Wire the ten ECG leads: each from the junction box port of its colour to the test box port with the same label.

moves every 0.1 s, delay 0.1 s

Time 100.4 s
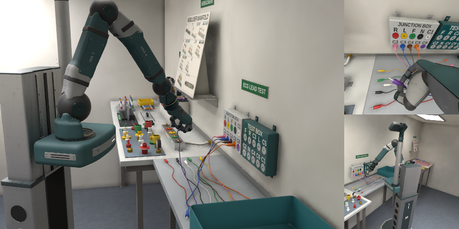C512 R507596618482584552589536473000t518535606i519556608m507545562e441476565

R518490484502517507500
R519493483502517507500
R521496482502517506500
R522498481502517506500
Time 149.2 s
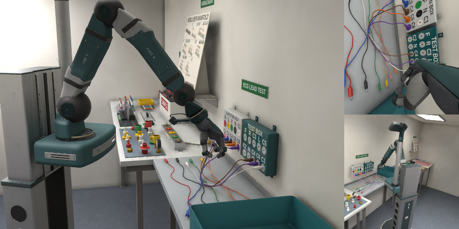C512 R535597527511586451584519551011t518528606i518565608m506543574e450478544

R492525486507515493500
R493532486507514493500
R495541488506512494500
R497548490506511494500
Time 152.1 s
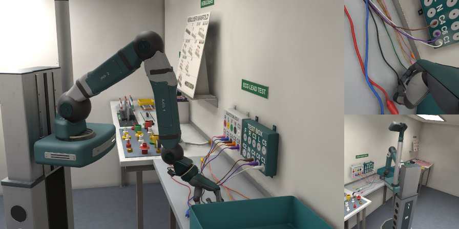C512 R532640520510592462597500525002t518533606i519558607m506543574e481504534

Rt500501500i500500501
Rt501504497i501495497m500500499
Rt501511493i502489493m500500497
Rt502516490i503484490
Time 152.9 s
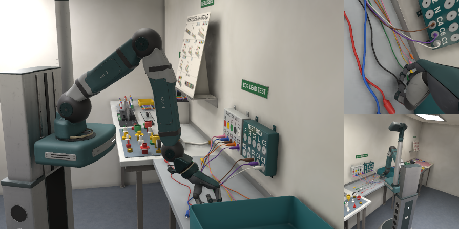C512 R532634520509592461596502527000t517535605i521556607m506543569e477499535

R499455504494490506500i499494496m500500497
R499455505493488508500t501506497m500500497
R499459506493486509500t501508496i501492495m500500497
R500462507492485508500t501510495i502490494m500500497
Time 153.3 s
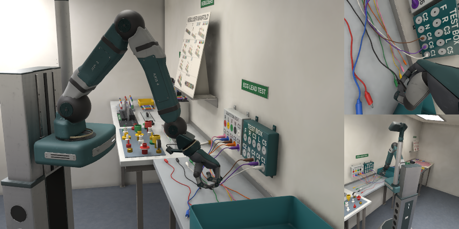C512 R531618522508589455591513540000t518535605i519557607m506543566e466488538

R500466508493485508500t501511494i502489493m500501498
R500469509493485508500t502513493i503487492
R501473510493485508500t502514491i502486490m500501499
R502476511494485507500t502514492
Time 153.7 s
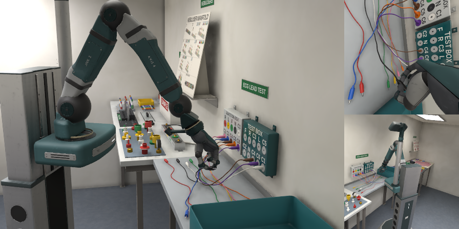C512 R531602526509584446576529559000t518535605i519556607m506544563e452480543

R503479512494485507500t501516492i503485491
R503483513494484507500t501514493i503486492
R505486514494484507500t500510496i502490495m500501499
R506490516495484506500t500507497i501492496
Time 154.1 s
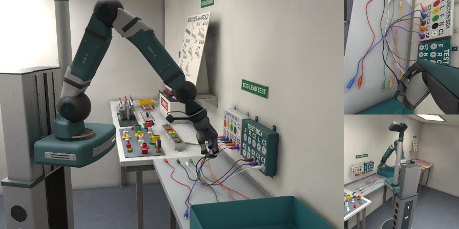C512 R533594531515580441557542571000t518536606i519556608m506545562e449478545

R508492517495484506500
R508495518495484506500i502492495
R509497518495484506500t501508496i502491494m500500501
R511498519495484505500i502491495
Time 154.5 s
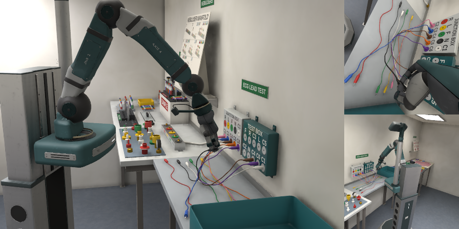C512 R537592538522577440534552578001t518535606i519556608m506546562e451479548

R512499520496483505500
R513501522496483505500t501510495i502489493
R516503522496483505500t501512494i502488492
R518505522496483505500t501514493i502486491
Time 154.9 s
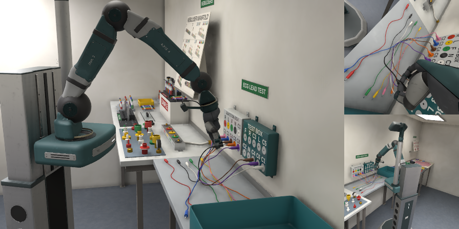C512 R542592546531575441513558580000t518535606i520556608m506546563e454480550

R520508523496483505500t502515492i503485490
R523513525497483505500t502517490i503483488
R525520525497485504500i504483488
R525528523498488503500
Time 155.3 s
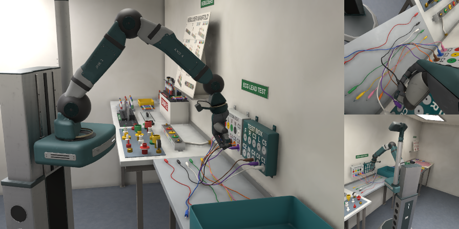C512 R551596556539574446489563577000t518536606i519556608m506546563e464486554

R520530518499492501500
R514526513500495500500
R508518508
Rt502516492i504484489
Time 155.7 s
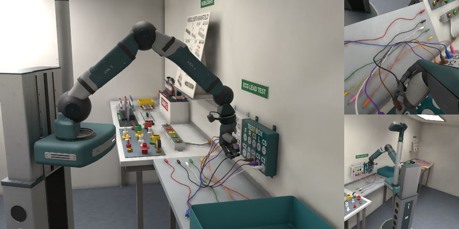C512 R559608563543574448479564574000t518536606i519556608m506546563e475496558

Rt501511495i503488492m500500499
Rt501507497i502491495
R500500500
R503501500
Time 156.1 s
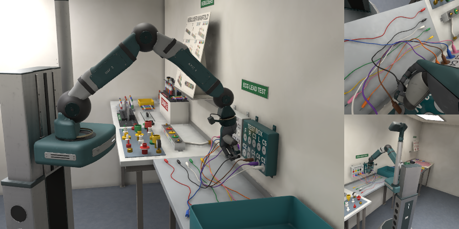C512 R559609563543574449479564574000t518535606i519556608m506546562e476498559

R507503500500500500500t500507497
R509503500
R508502501
R507500501
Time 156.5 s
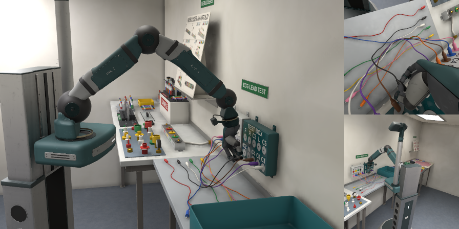C512 R563610564543574449479564574001t518535606i519556608m506546562e478500559

R506500501
R505499501500499500500
R504499501500498500500
R504498501500498500500t501508497i501490494m500500501
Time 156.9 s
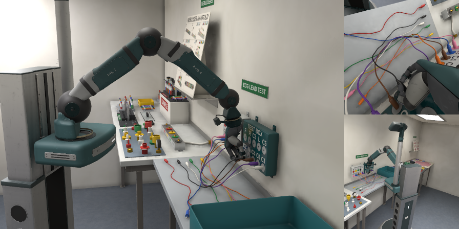C512 R564610564543574449478564574001t518535606i519556608m506546562e480501559

Rt501510495i502489492
Rt501512494i503487491
R503499501t501514493i504486490
Rt501515492i504484488
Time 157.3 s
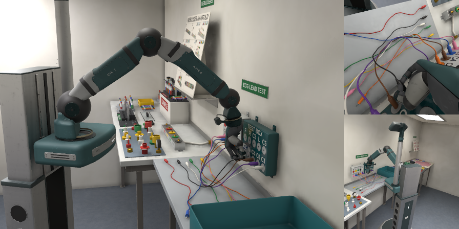C512 R565610564544574449477564573001t519535606i518556608m506546563e480501559

R501499500t501517491i504483487
R497500499500501499500
R492501498501502500500t501515492i504484488
R489500497t500511495i503487491m500500499
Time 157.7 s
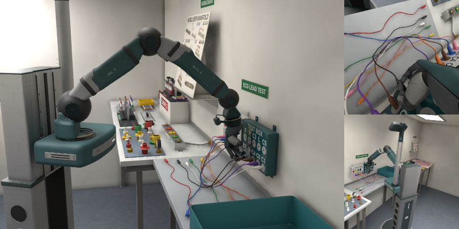C512 R563610564544574449479564574000t519536606i519556608m506546563e479500559

R490500497500501500500t499507497i502491493
R493500498t499506498i502491494
Rt499506497
R499500500
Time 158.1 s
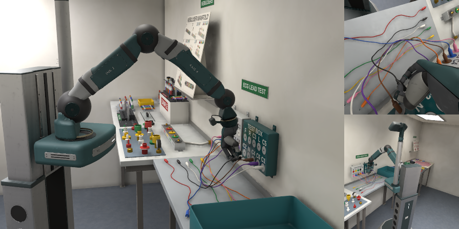C512 R560610563543574449479564574001t518535606i519556608m506546562e477498559

hold
hold
hold
R503499500
R507498501
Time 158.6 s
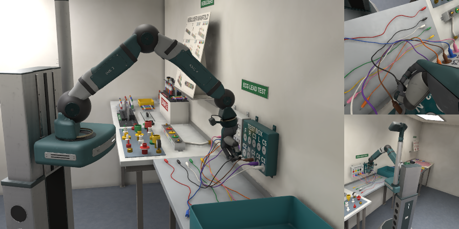C512 R561610563543574449479564574001t518535606i519556608m506546562e477499559

R508499501
R507500501
R506500501
R505499501
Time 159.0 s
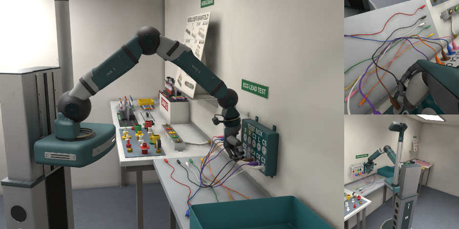C512 R564609564543574449479564574001t518535606i519556608m506546562e479500559

R504499502
R504499502500501499500
R503499501
Rt500508497i502490493m500500501
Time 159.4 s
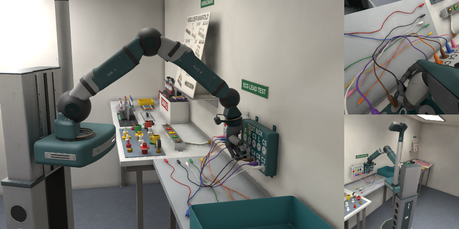C512 R565609564543574448480564575001t518535606i519556608m506546562e480501559

Rt500510496i502488492
Rt501512495i503487491
Rt501513493i503485489
R500500501500500500500t501514493
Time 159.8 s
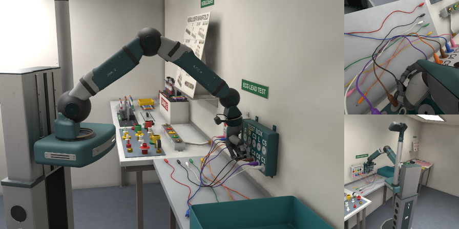C512 R565609564543574448480564575001t518535606i519556608m506546563e480501559

Rt501517491i503483487
R502498501
R503498501500500499500
R503498502
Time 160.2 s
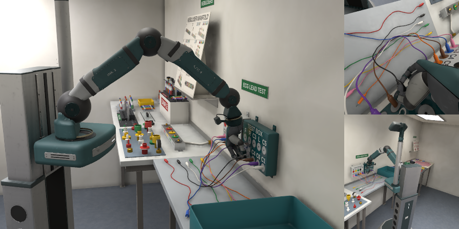C512 R565609564543574448480564575000t518535606i519556608m506546563e480501559

R503497503500501499500
R504497503
R504497502
hold
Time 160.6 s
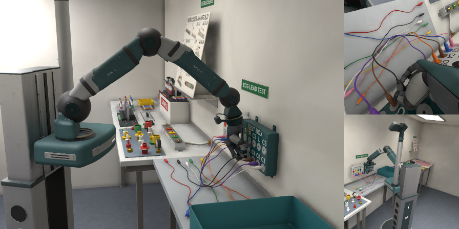C512 R566608565543574448481563575000t518535606i519556608m506546563e480501560

hold
hold
R501499501
hold
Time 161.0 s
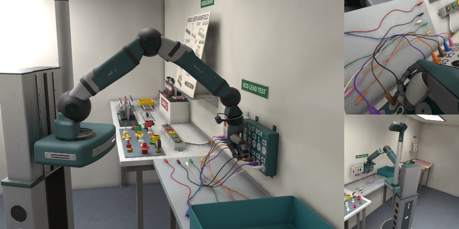C512 R566608565543574448481563575000t518535607i519556608m506546563e480502560

hold
R502499501
R504499501
R505499501
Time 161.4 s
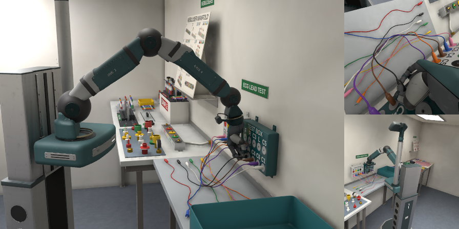C512 R567608565543574448481563575000t518535606i519556608m506546563e480502560

R507498501
R507498501
R508499501
R508499501
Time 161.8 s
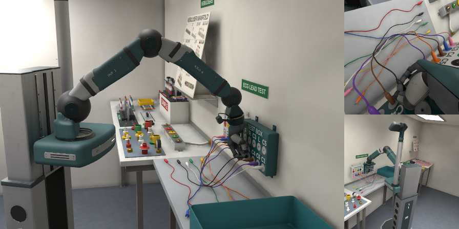C512 R567608565543574448481563575000t519535606i519556608m506546563e480502560

R508498501
R509498502
R510498502500500499500t501517489i503484488
hold
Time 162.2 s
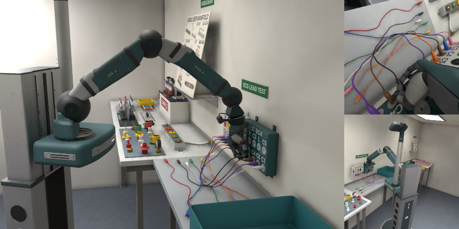C512 R569608566544574449481563575000t520536606i519556608m506546563e481503560

R506500500
R507499501
R507499501
hold
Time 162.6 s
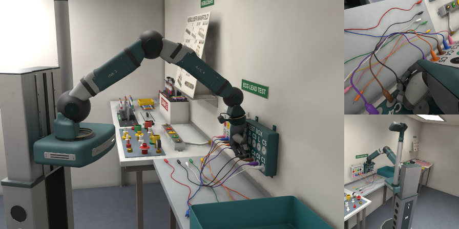C512 R569608566543574448481563575000t521536605i519557608m506546563e482504560

hold
R504499500t500509496i502491495
R501498500t499500500i500499500
R495493502t500497500i500502500
R488487503501502499500t500495502i499504500
R481479499502506498500t499493500i499508499m500499503
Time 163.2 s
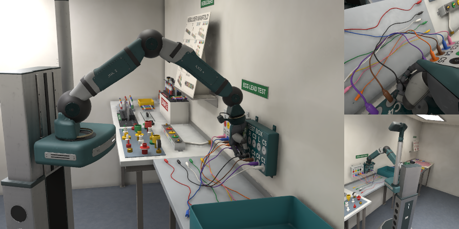C512 R568607566544574449481563575002t520535606i519558609m506546563e480502560

R477476493503510497500t498495501m500499506
R480479487504514496500t498497500m500500506
R485484483505516496500t498499500i499501500m500500506
R490488481505517496500m500499505
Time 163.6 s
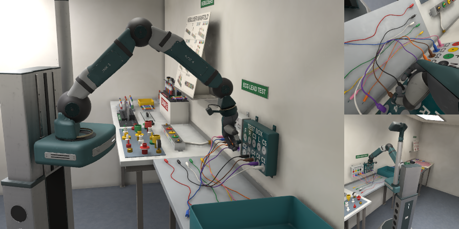C512 R559597562539574446498560580012t519529607i518566608m506545569e469490557

R492490480505517496500m500499504
R493491480505516496500
R494493480505516495500m500500502
R495495480505516495500m500500501
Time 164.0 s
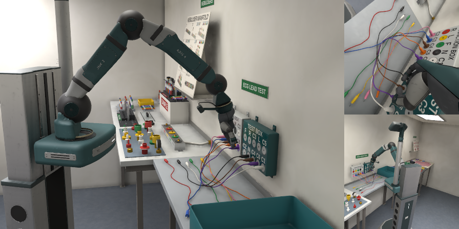C512 R556594555531576443519554582011t518529606i517566608m506544573e465487554

R496496480506516495500
R497497480506516495500
R497498480506516495500
R498500480506516495500
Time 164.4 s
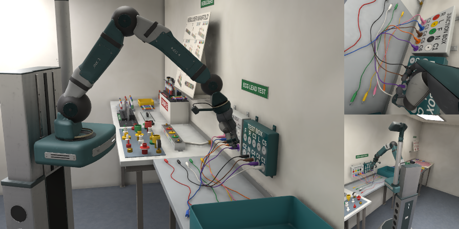C512 R554592546522579443545544578011t518529606i517566608m506543574e461484550

R498502479506516495500
R499504479506516495500
R499505480506515495500
R500507480506515494500
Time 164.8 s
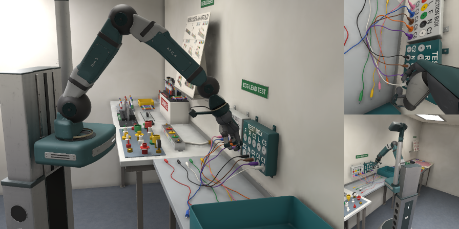C512 R553593539516582446563534570011t518529606i517566608m506543574e460484547

R500509479506515494500
R500513479507515494500
R501515479507515494500
R502519479507515493500
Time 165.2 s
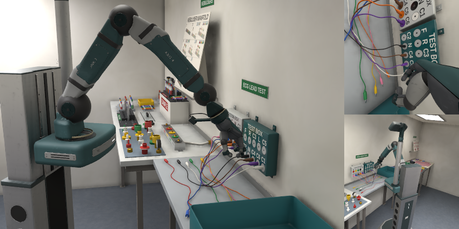C512 R553598530510587452582521554011t518529606i517566608m506543574e462485543

R502522480507515493500
R504528480507514493500
R506534481507514493500
R510540486507512493500
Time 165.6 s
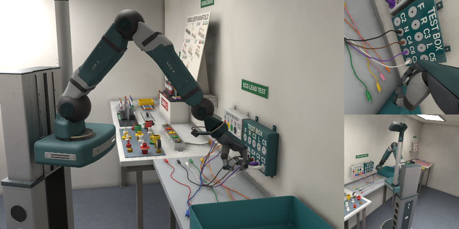C512 R554607522509590458592509538011t518529606i517566608m506543574e467489540

R514544492505509494500
R518543501503504497500
R520538509502499499500
R518528513500497500500
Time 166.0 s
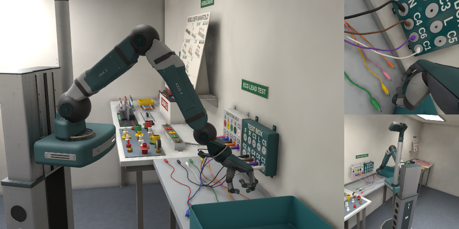C512 R561627520510593465596499526011t518529606i517566608m506543574e482505536

R514518512499496501500
R507509508
R502503504
hold
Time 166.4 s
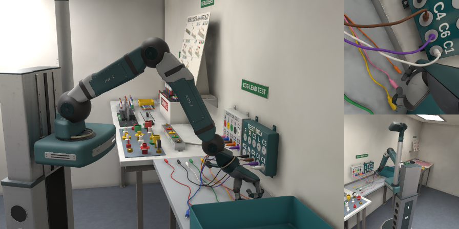C512 R566634524511593465595501530011t518529606i517566608m506543574e486510538

hold
R501505500
R501510500
R501513500
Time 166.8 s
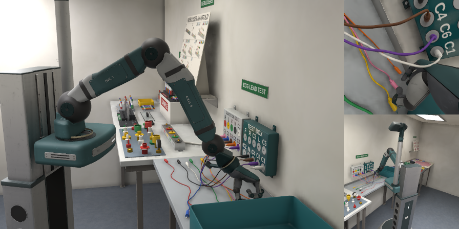C512 R566635524511593465595500530011t518529606i517566608m506543574e487511538

R500512500
R500510500
R499507501
R499503502
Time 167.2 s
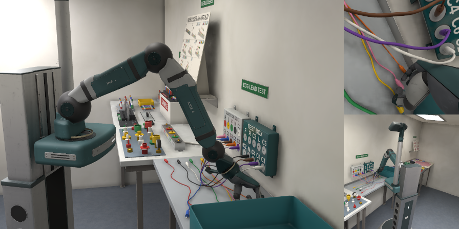C512 R566640524511593465595500530011t518529606i517566608m506543574e489514537

R499501503
R499500503500500500500
hold
hold
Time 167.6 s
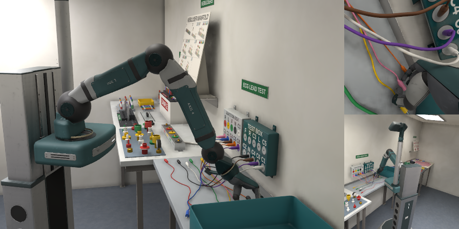C512 R566640525511593465595500530011t518529606i517566608m506543574e489514538

hold
Rt500505500i501495500
hold
Ri501495500
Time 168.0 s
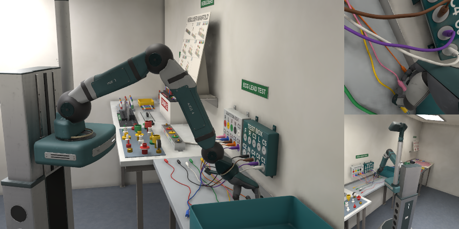C512 R566640525511593465595500530010t518529606i517565608m506543574e489514538

Ri500495500
Rt500501500i500495500
Rt500501500i500495500
Ri500499500
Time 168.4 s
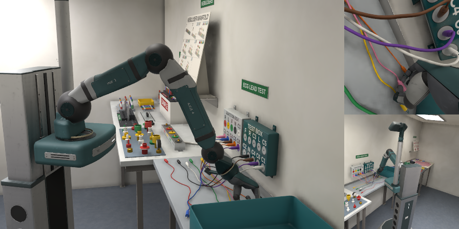C512 R566640525511593465595500530003t518534606i518559608m506543574e489514538

Rt501506497i502493496m500500499
Rt502513493i503487492m500500497
Rt502518489i503482488
R500499500t501514492i503486491m500500497
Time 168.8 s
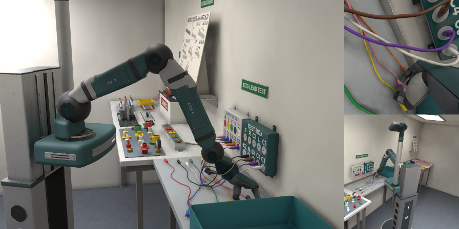C512 R566640525511593465595500530000t518535606i518557608m506544572e489514538

R497490500498498499500t501510495i502489494m500500497
R493480500496496498500t500508496i501491495m500500497
R487471500493493497500m500500497
R481467501490491496500m500500497
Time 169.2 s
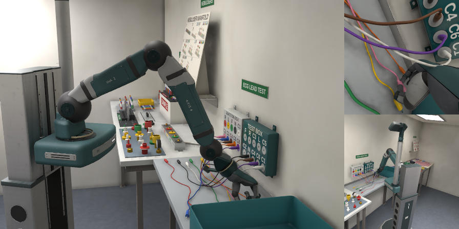C512 R564634525514591462594500534000t518535606i518557608m506544568e485508538

R478462502489489497500t501509495i502490494m500500497
R476459503488488499500t501511494i502488493m500500497
R478455504489488502500t501513493i503487492m500500497
R480452505490489504500t501514492i501485490m500501498
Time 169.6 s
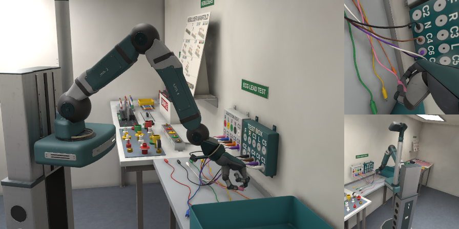C512 R556620525524584452588502547000t518535606i521556608m506544565e476497540

R483450506491489507500t503516491i499484489
R486450508493489509500t504517490i503482487m500501499
R488452510493489511500
R489456512494488512500
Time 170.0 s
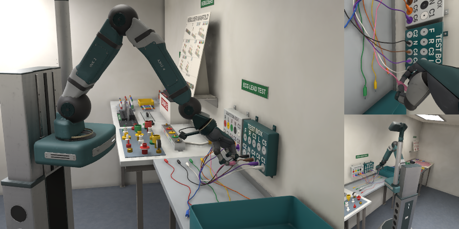C512 R548596529526579444577518562000t517536605i519556608m506545563e454480545

R491465515494487512500i504483488
R493475517494487511500
R495485518494486511500
R496493519494486510500
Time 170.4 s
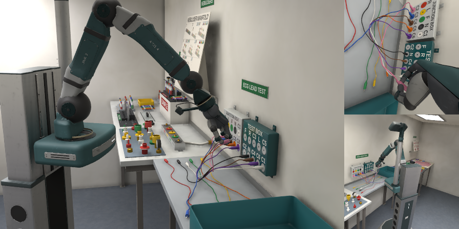C512 R544583535525577442559535572000t517536605i519555608m506545562e446477547

R497500521495485509500t502516491i503484489
R498505522495485508500t502512494i503487492
R499509523495484508500t501508497i502491495m500501499
R500512523495484507500
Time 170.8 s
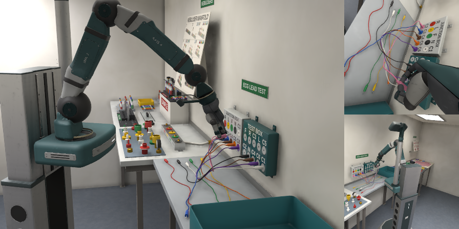C512 R542584544528576441537548580000t517536606i519556608m506545562e449478550

R503513524495484506500
R505514526495484506500t501508496m500499501
R507515527495483506500
R511515528496483505500t502510495i501489493
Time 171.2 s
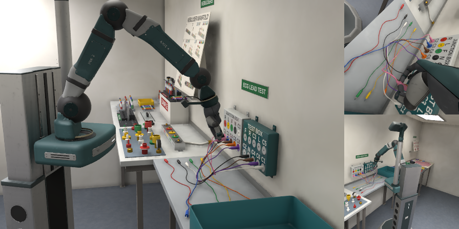C512 R544589554535574443512557582000t517536606i520556609m506545562e456481553

R515518530496484505500t502512494i501488492
R519523531496484504500t502514493i501486491
R521529528497487503500t503515491i502484489
R519532524498490502500t503517490i504483488
